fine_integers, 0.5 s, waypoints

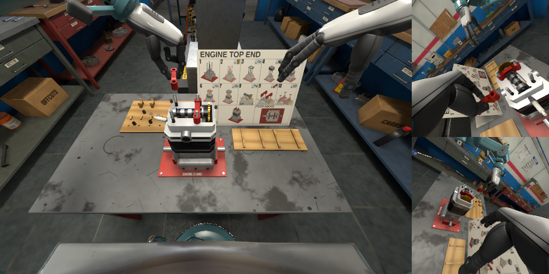R 431 -216 329, 0 0 -100, 50 87 0, 96, tips 16 -12 123, 21 105 124, 4 106 126. L 522 87 296, 0 0 -100, -18 98 0, 0, tips 16 -37 124, 16 -59 125, 7 -45 62. Base. Head 0 55. Camera 181 0 496, 57 0 -82, 0 -100 0
43135,-21631,32922,-8152,-30331,13,9600,1564,-1236,12299,2126,10538,12394,368,10643,12553,52245,8704,29558,-2821,31279,-41,0,1550,-3741,12432,1649,-5914,12527,674,-4509,6236,0,0,0,14,9589

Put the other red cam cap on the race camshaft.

43147,-21631,32918,-8155,-30330,17,9560,1563,-1255,12350,2137,10621,12440,372,10653,12553,44095,7735,30847,-252,31439,-16,0,1712,-4946,12029,1756,-4739,12079,674,-4511,6225,4,-2,0,-7,9600
